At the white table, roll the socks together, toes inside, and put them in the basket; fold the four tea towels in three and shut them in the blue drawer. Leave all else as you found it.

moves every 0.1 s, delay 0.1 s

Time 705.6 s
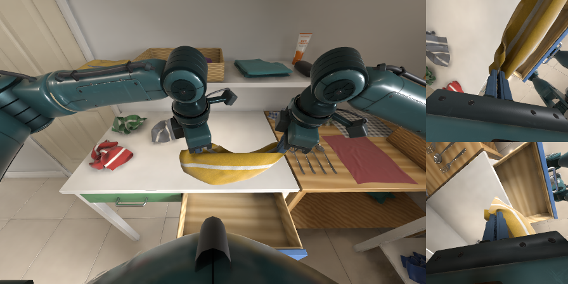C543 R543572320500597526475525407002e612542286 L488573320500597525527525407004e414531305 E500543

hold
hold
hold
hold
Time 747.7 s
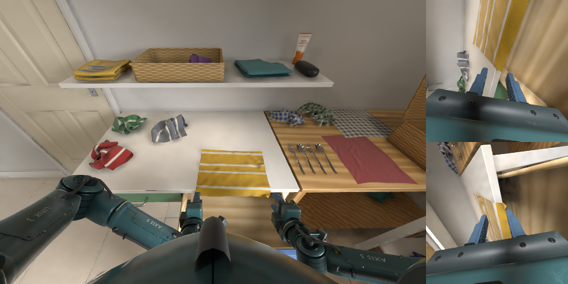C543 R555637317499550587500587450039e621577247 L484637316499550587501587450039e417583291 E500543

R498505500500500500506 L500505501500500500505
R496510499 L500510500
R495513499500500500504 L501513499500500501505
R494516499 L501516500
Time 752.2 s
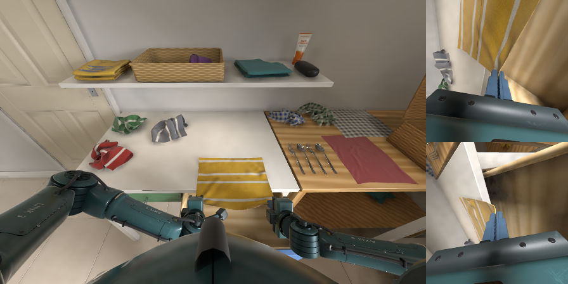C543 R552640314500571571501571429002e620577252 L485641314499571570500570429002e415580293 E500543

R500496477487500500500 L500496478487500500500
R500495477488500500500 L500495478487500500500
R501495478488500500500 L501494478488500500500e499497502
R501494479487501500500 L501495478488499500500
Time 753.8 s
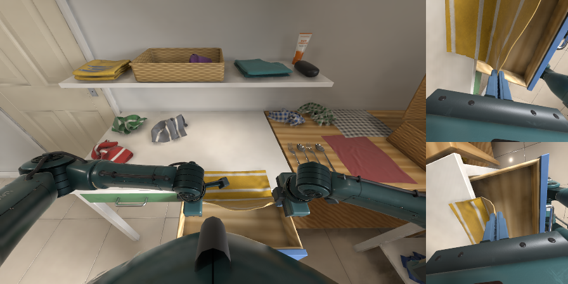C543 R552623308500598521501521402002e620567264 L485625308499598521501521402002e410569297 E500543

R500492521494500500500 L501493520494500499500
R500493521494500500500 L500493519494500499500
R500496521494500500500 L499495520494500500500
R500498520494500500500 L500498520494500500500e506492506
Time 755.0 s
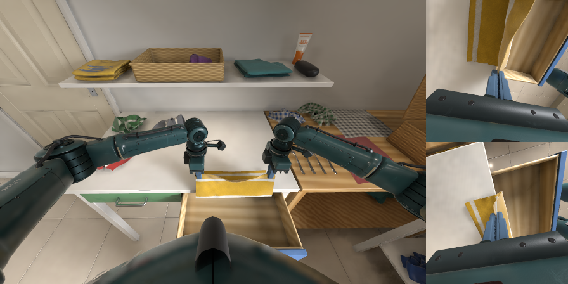C543 R552623334500600493501493400002e605568284 L485625333500600492501492400002e419564302 E500543

R500513516494500500500 L500513516495500499500
R500515516495500500500 L500515515494500499500
R500517515495500500500 L499516515494500500500
R501517515495500500500 L500515515495500500500
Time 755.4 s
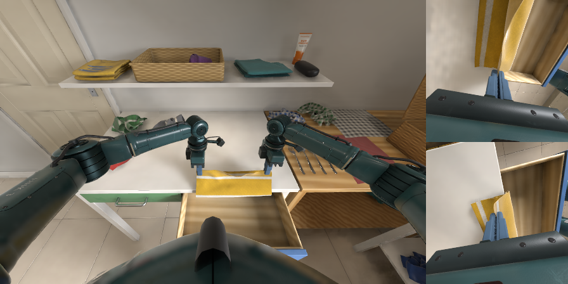C543 R552629342500599484500484401002e597570290 L485630340500599484501484401002e425566304 E500543

R501516515495500500500 L500515515495500500500
R500514514495500500500 L500514514496500500500
R500511510 L500510510497500500500
R500506506498500499500 L500506506498500500500
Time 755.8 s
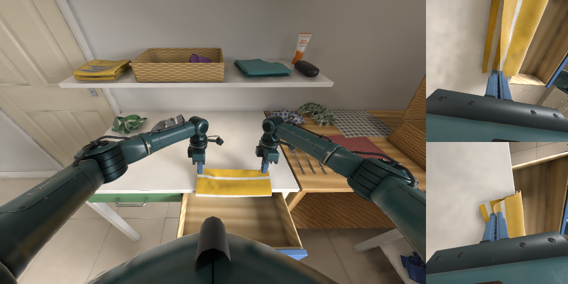C543 R552636348500597476501476403002e588571295 L485637346500597476501476403002e435567304 E500543

R500503503 L500503503
hold
hold
hold
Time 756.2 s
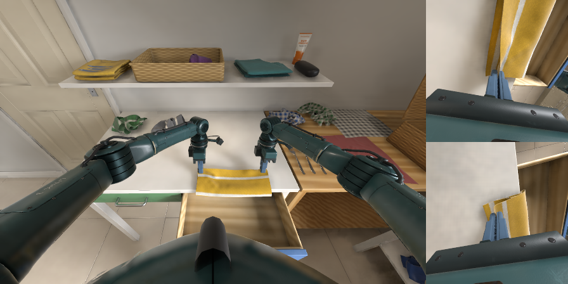C543 R552637350501597474500474403002e584571297 L485638347500597474501474403002e439567305 E500543

hold
R500500500500500501510 L499500500500500500510
R500500500500500501507 L499500500500500500507
L500500500
hold
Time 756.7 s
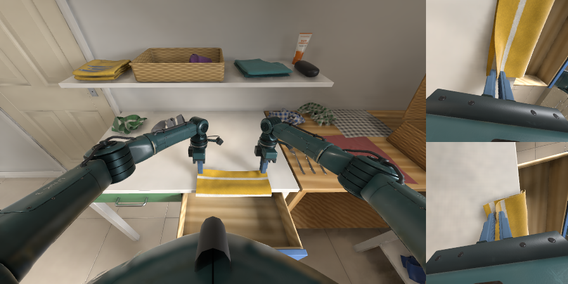C543 R552637350500597475501475403008e585571297 L485638347500597474501474403008e439567305 E500543

R500500500499500500508 L500500500500500500508
L500500500
hold
hold
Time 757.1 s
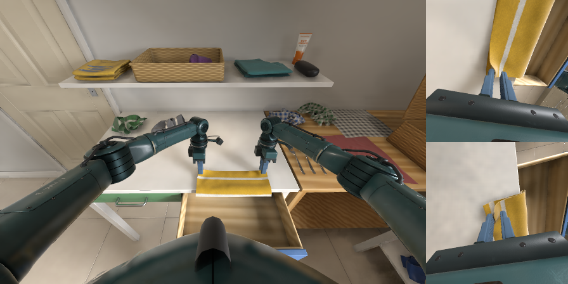C543 R552637350500596474501474404016e584571297 L485638347500597474501474403016e439567305 E500543

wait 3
R500498502503500500500 L500498502502500500500
R500496505506500499503 L500496506505500500503
R500493508510500499500 L500492509509500501500
R500490509514500500503 L501489510513500501503
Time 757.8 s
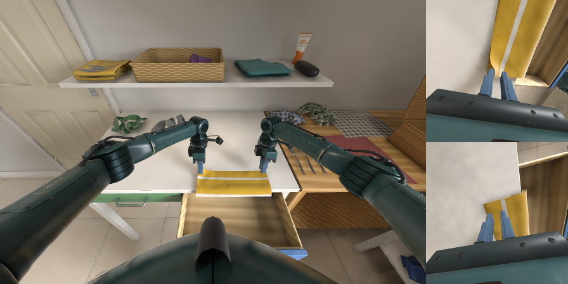C543 R552637350500597478501478403018e585571296 L485638348500597477501477403019e438567305 E500543

R500488503516499500500 L500486505516500500500
R500486495517499500503 L500486497517500500503e468493498
R500486491518500500500 L500486493518500500500
R500487490518500500503 L501487492518500500503
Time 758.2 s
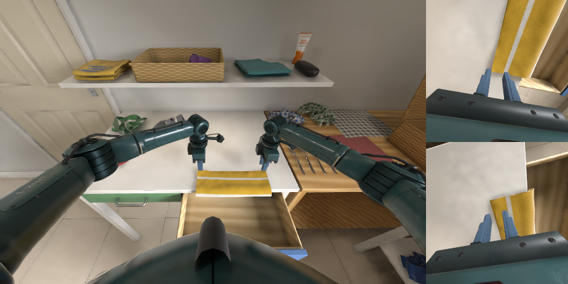C543 R552632352501600500501500400024e595570291 L485632350499600499501499400025e427565304 E500543

R500492487517500500500 L501492489517500500500
R500497483517500501504 L501497484517500500503
R500501480517500501500 L501502480517500500500
R500502478518499500503e522499474 L501503478518500501503
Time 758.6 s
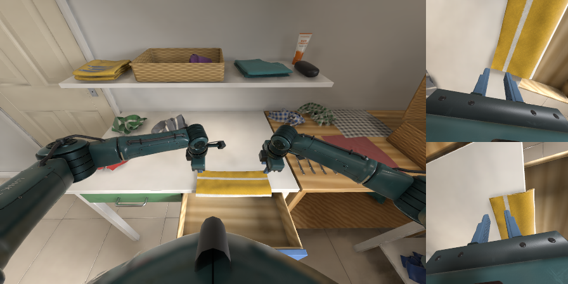C543 R552628346500597526501526403031e607571281 L485629346499597525501525403031e417564302 E500543

R499503478518499500500 L501503478518500501500
R499504478518500500503 L501503478517500500503
R499504479517500500500 L501503479517500500500
R500503479517500500504 L500504479518500501504
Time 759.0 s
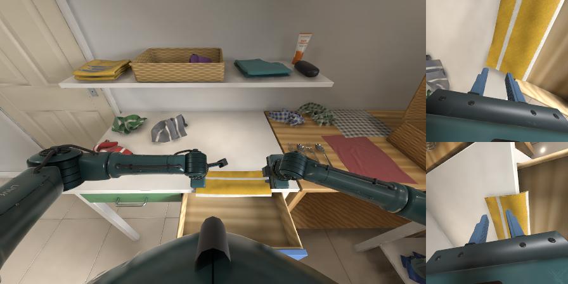C543 R552629337500587550501550413037e615571270 L486629337499587549501549413037e413568299 E500543

R500503479518500500500 L501504479518500501500e503513495
R500505479517500500504 L502505479517500500504
R499509481515499500500 L501509481514500500500
R499513482512499500504 L501514482512500500505
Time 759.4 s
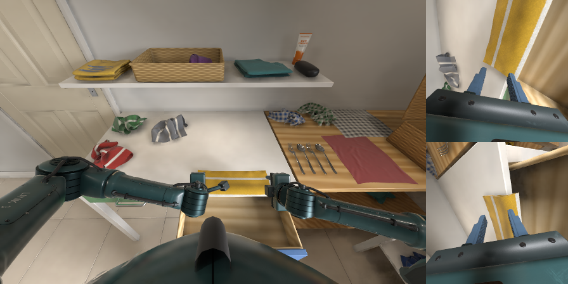C543 R551631328500572570501570428045e619574260 L486631328499572569501569428045e413573296 E500543

R499515483511500500500 L501516483511500501500
R500516483511500500504 L501516483511500501504
R500515483510500500500 L501515483510500501500
R500514484509500500500 L501514484509500500500
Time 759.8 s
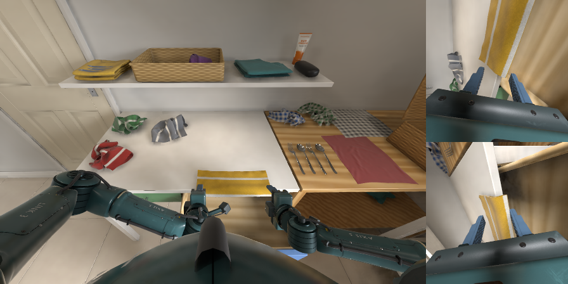C543 R551637321499559581501581441053e619579252 L487637320499559580501580441054e417582293 E500543

R499510489507500500500 L501511489507500500500
R499507493505500500500 L501507493504501500500
R499503497 L500503497502501500500
R500501499501500499503
